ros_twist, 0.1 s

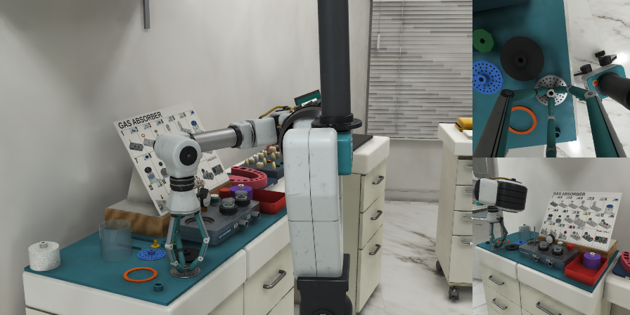R 366 -293 26, -1 0 -100, -58 81 0, 15, tips 0 -15 199, 12 6 200, -11 7 199. Base. Camera -52 1100 665, 19 -95 -24, -98 -20 -1

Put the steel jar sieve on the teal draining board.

twist: {linear: {x: 0.000, y: 0.000, z: 0.000}, angular: {x: 0.00, y: 0.00, z: 0.00}}
gripper: {position: 0.022}
thumb: {thumb_x: 0.000, thumb_y: -0.023, thumb_z: 0.001}
index: {index_x: 0.016, index_y: 0.004, index_z: -0.006}
middle: {middle_x: -0.016, middle_y: 0.003, middle_z: -0.005}
cmd_vel: {linear: {x: 0.000, y: 0.000}, angular: {z: 0.00}}
